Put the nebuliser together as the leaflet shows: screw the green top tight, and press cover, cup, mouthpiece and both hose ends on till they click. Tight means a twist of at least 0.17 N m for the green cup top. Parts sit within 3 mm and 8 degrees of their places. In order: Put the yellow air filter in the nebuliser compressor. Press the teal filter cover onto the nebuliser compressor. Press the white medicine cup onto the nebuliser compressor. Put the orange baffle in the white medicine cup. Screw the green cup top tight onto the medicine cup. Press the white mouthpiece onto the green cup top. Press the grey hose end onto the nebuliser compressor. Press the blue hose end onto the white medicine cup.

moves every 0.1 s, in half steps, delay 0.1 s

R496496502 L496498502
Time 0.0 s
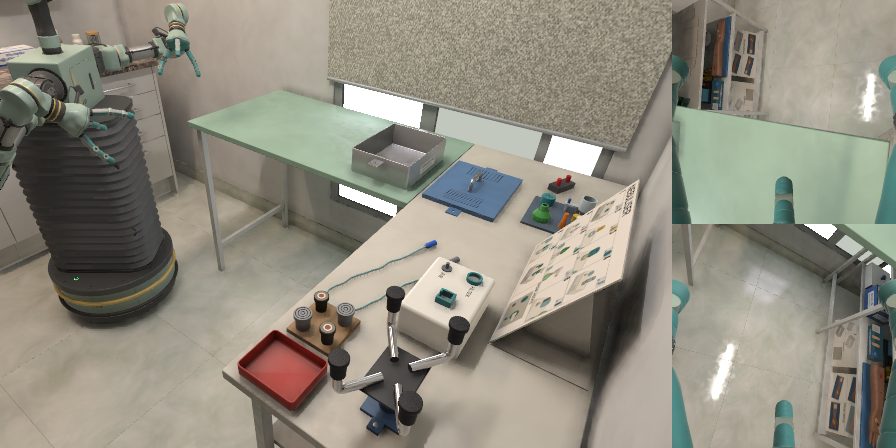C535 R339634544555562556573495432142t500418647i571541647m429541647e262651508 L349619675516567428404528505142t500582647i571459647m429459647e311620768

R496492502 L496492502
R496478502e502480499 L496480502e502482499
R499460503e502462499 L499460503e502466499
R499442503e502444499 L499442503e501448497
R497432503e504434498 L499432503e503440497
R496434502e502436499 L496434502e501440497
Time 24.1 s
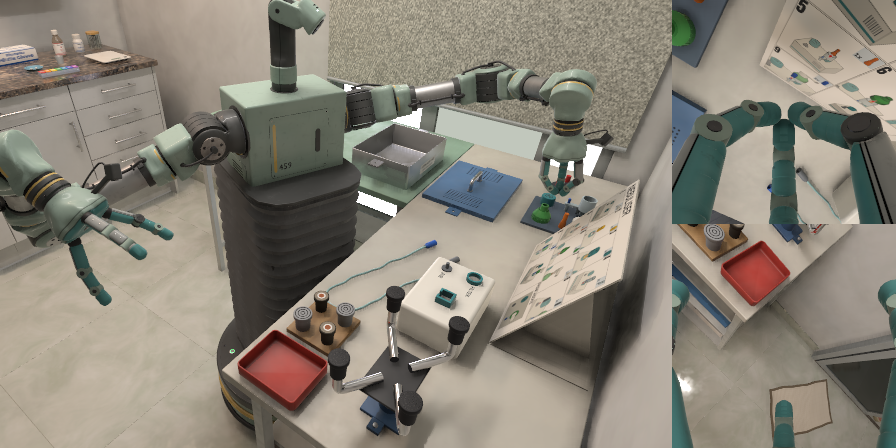C535 R425616380576562479477496403142t500418647i571541647m429541647e356633430 L637627471520598498547489412002t500511646i509495647m494497647e608584539

Lt500496500i495502500
L496498501500500502500t500495500i495502499
Lt500496498i494503496m506504496
Lt500496498i493504496m507504496
L500498502t500496497
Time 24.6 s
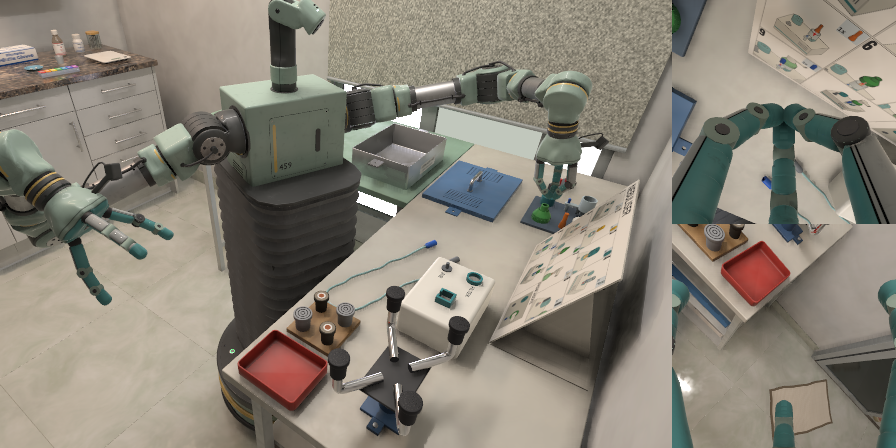C535 R426616380576562479477495403142t500418647i571541647m429541647e356633430 L636627470519598498546489412000t500508647i507496647m494497647e608584538

hold
hold
L513500534497498496500t500498499i495502498m505503498
L527502566496496491500t500511501i508495500m492495500
L540504592493494487500t500524501i525486500m474485500
L544506601493494487500t500532500i530482499m468481499
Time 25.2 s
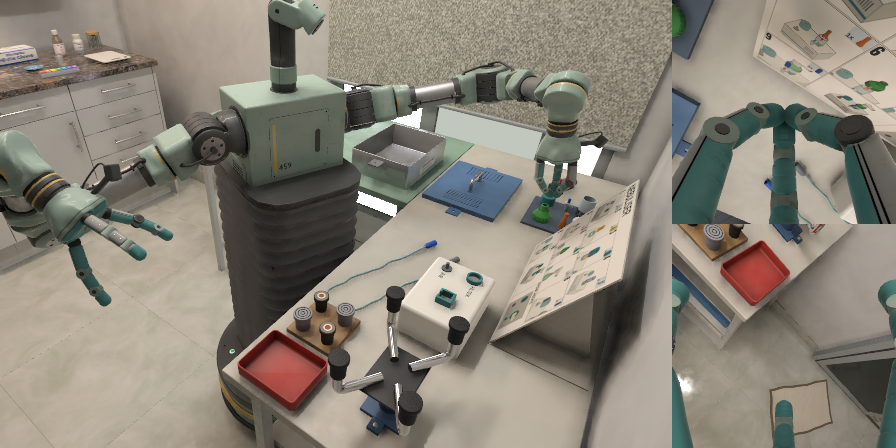C535 R425616380576562479477496403142t500418647i571541647m429541647e356633430 L639627476522598497547487413007t500514647i510495647m491495647e608586546

L546508601493494487500t500526499i525485499m474485499
L547510597493494487500t500515499
L553514583493494487500
L560518570493494487500
L567524550496494489500
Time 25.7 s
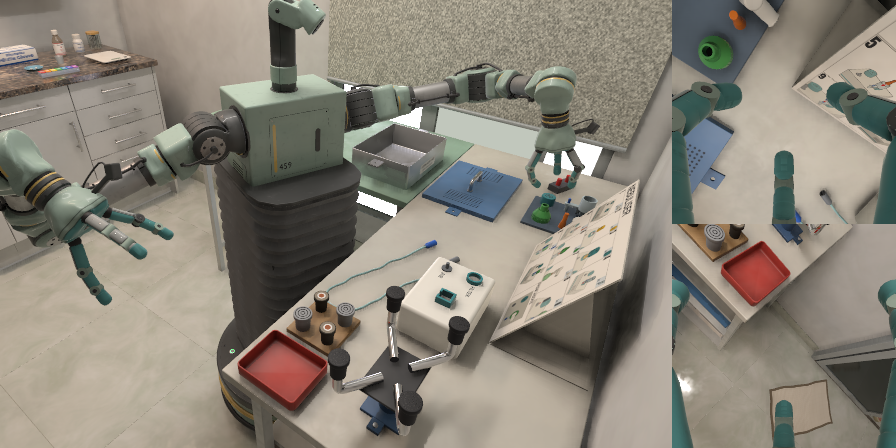C535 R426616380576562479477495403142t500418647i571541647m429541647e356633430 L649630495531595493549478416074t500545647i539477646m461478647e606593564

L570528533496494491500
L571530521496496491500
L570532513494496491500
L571532511494496491500
L571532509494496491500
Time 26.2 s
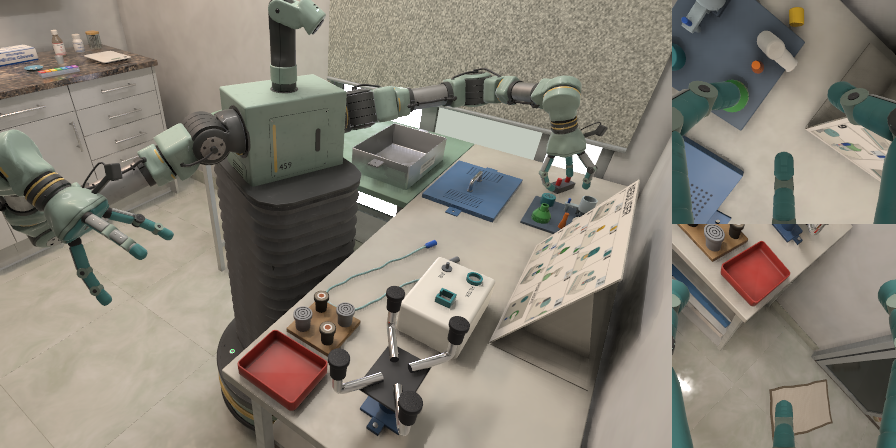C535 R426616380576562479477495403142t500418647i571541647m429541647e356633430 L664636501538592492550472418074t500545647i539477646m461477646e606596565

L571530509496496491500
L571530509496496489500
L571530509496496489500
L567530507494496491500
L546520507
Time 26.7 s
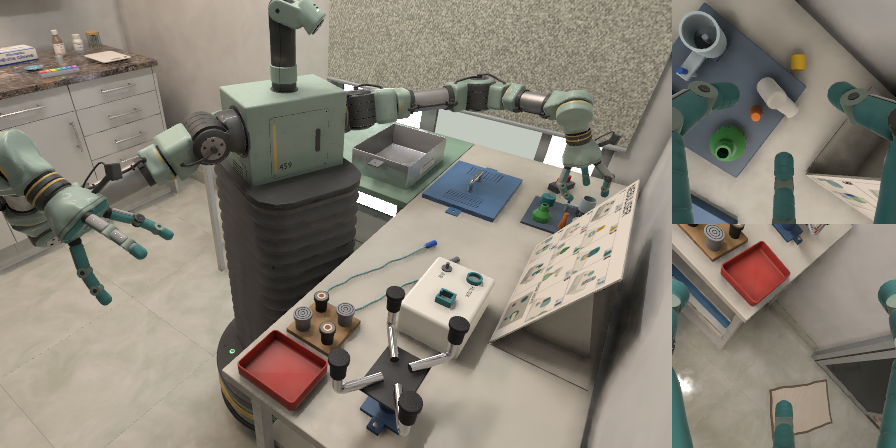C535 R426616380576562479477495403142t500418647i571541647m429541647e356633430 L680643502544589490551466421074t500545647i539477646m461477646e608599560

L524510506497498496500
hold
hold
hold
hold
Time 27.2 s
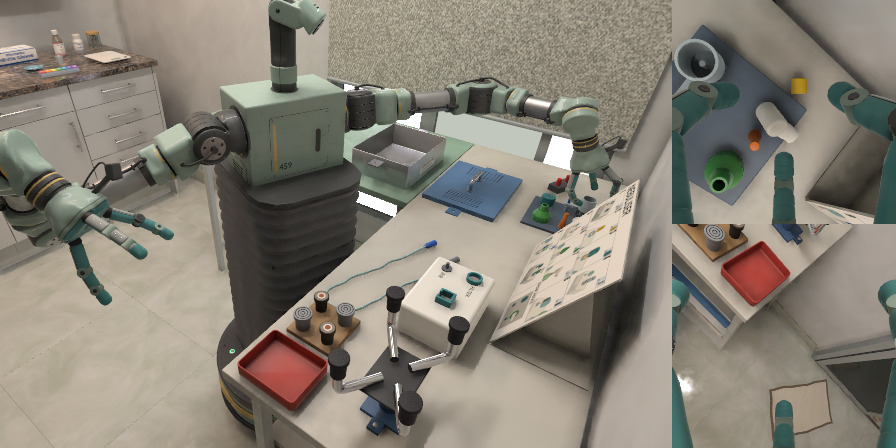C535 R426616380576562479477495403142t500418647i571541647m429541647e356633430 L685646502545588489551464422074t500545647i539477646m461477646e608599559

L507508484494488501500t500491500i493504500m507504500
L518520468488478502500t500488500i490506500m510506500
L526528454485470505500t500488500i490506500m510506500
L529532452485466505500t500488500i490506500m510506500
L527532450485466505500t500494500i492505500m504502500
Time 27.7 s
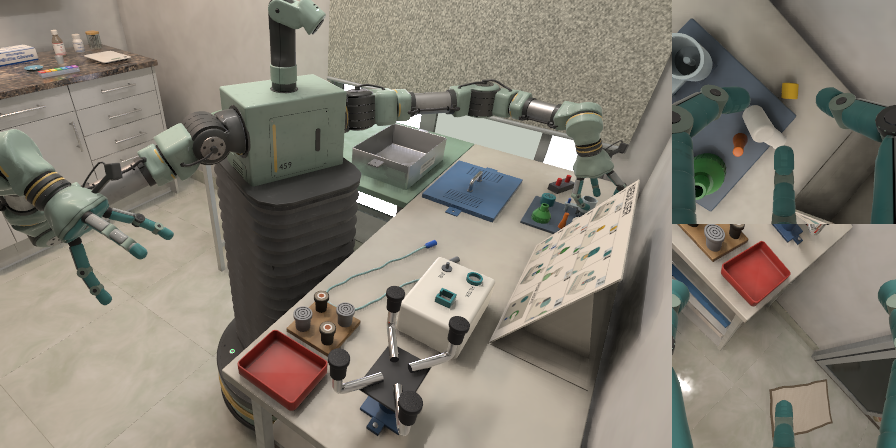C535 R426616380576562479477495403142t500418647i571541647m429541647e356633430 L688649497545589489561461431052t500533647i530483646m470483647e610600550

L526532454484466503500t500495500i496502500m504502500
L519534464486474503500
L513538475490480502500t500494498i496503498m506504498
L508538486t500499500i498501500m503502500
L503536495t500498499i497502499m503502499
